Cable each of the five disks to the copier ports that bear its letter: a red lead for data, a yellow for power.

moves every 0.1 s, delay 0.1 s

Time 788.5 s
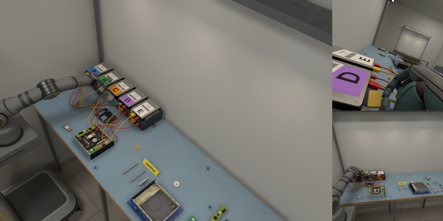C546 R457779525558581493538466414000t513531590i517541592m505538553e381720487

R501500507500502500500
R503500506500496500500t503508496
R503500504500492500500
R504501503500491500500
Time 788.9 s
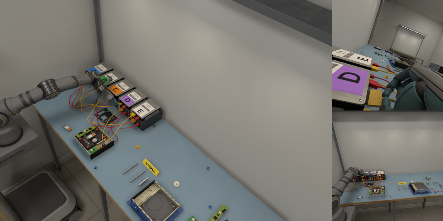C546 R456779526558581492536465413000t513532590i517542592m505538553e380723490

R504501502500491500500
hold
R503501503
hold
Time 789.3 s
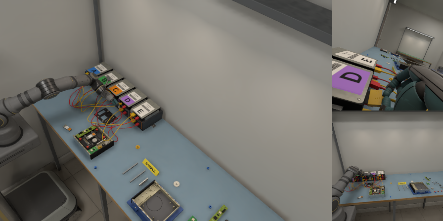C546 R457779526559581496543465417000t513532590i517542592m505538553e381719486

hold
hold
R504502503504498500500
R504503501507495499500
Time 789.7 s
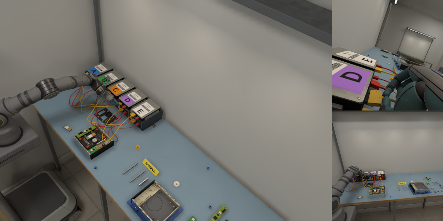C546 R457779526559581497543465417000t513532590i517542592m505538553e381719486

R506504500512490500500e505486476
R507505498514486501500
R507505497514484502500
R506503498512485502500
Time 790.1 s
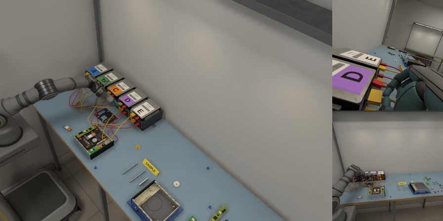C546 R457780526558581511551474418000t513532590i517542592m505538553e382716481

R505502500508490502500
hold
R504501503
hold
